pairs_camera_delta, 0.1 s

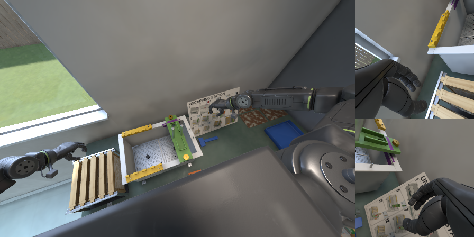R 216 -29 693, 0 54 84, -81 -49 31, 24, tips 13 21 104, 20 57 105, 5 57 105, -9 34 56, -18 33 50. L -460 170 564, 0 54 84, -27 81 -52, 25, tips 13 -21 105, 20 -58 105, 5 -58 105, -8 -34 56, -18 -33 50. Base. Head -19 57. Camera 864, 0 -54 -84

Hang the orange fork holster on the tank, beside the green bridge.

R: position x=-1 y=-1 z=+1 rotation rx=+0.0 ry=+0.1 rz=-0.1 grip=-1 thumb thumb_x=+0 thumb_y=+0 thumb_z=+0 index index_x=+0 index_y=+0 index_z=+0 middle middle_x=+0 middle_y=+0 middle_z=+0 ring ring_x=+0 ring_y=+0 ring_z=-1 little little_x=+0 little_y=+0 little_z=+0 | L: position x=-2 y=+0 z=+2 rotation rx=-0.1 ry=+0.1 rz=-0.1 grip=-1 thumb thumb_x=+0 thumb_y=+0 thumb_z=+0 index index_x=+0 index_y=+0 index_z=+0 middle middle_x=+0 middle_y=+0 middle_z=+0 ring ring_x=+0 ring_y=+0 ring_z=+0 little little_x=+0 little_y=+0 little_z=+0 | base forward=-9 left=-5 turn_left=+0.0 | head pan=+0.1 tilt=+0.0
